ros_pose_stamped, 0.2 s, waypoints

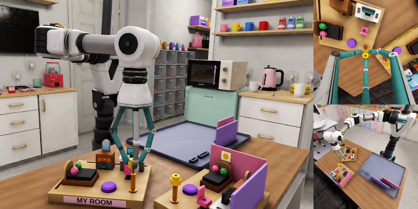R 713 -447 110, 0 0 -100, 93 36 0, 21, tips 0 -18 199, 14 9 199, -14 9 199. Base. Camera 1124 -841 374, -64 74 -20, 75 66 3
pose: {position: {x: 0.7130, y: -0.4469, z: 0.1096}, orientation: {x: 0.565, y: 0.825, z: 0.000, w: 0.003}}
gripper: {position: 0.0212}
thumb: {thumb_x: 0.0000, thumb_y: -0.0180, thumb_z: 0.1987}
index: {index_x: 0.0143, index_y: 0.0086, index_z: 0.1990}
middle: {middle_x: -0.0137, middle_y: 0.0087, middle_z: 0.1988}
base: {forward: 0.0000, left: 0.0000, turn_left: 0.000}

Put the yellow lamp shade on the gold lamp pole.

pose: {position: {x: 0.7120, y: -0.4465, z: 0.1080}, orientation: {x: 0.565, y: 0.825, z: 0.000, w: 0.003}}
gripper: {position: 0.0064}
thumb: {thumb_x: 0.0000, thumb_y: -0.0110, thumb_z: 0.1969}
index: {index_x: 0.0046, index_y: 0.0035, index_z: 0.1960}
middle: {middle_x: -0.0037, middle_y: 0.0033, middle_z: 0.1956}
base: {forward: 0.0000, left: -0.0002, turn_left: 0.000}
